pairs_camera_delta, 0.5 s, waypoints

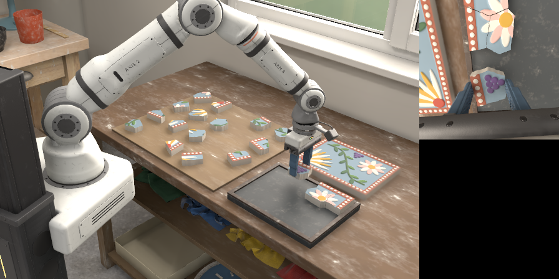R 254 78 1446, -1 86 51, -69 36 -62, 52. Base. Camera 873, 1 -86 -51

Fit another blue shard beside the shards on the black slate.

position x=+24 y=+15 z=-7 rotation rx=-0.3 ry=+6.1 rz=+3.5 grip=-11 | base forward=+0 left=+0 turn_left=+0.0
